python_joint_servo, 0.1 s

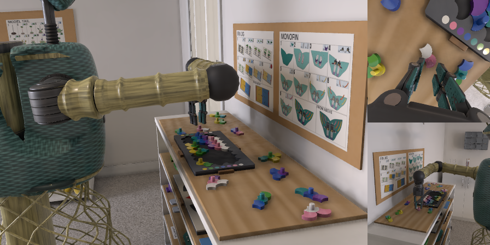R joints 94 12 89 106 -86 -89 -15, 588 183 58, 0 0 -100, -95 -32 0, 30. Torso joints 534. Base. Camera 329 -1420 479, 12 96 -26, 99 -13 -5
arm.servo_j([1.640, 0.216, 1.554, 1.857, -1.505, -1.553, -0.257])
arm.gripper.move(0.030)
torso.move(0.534)
base.move(0.000, 0.000, 0.000)

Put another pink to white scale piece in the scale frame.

arm.servo_j([1.634, 0.216, 1.540, 1.858, -1.515, -1.539, -0.257])
